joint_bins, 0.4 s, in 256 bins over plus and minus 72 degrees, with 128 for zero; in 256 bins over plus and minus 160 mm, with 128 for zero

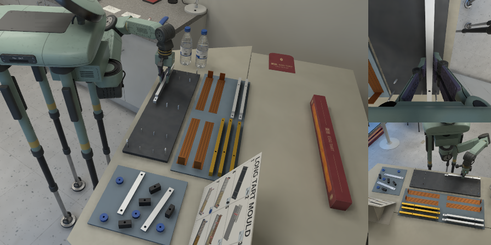R joints -99 106 55 134 54 102 61, 474 120 65, 0 0 -100, -97 26 0, 14. Torso joints 606. Base. Camera 509 -1084 933, 5 72 -69, 100 -1 5

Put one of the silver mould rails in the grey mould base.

128 127 130 130 130 127 128 0 128 128 128 128
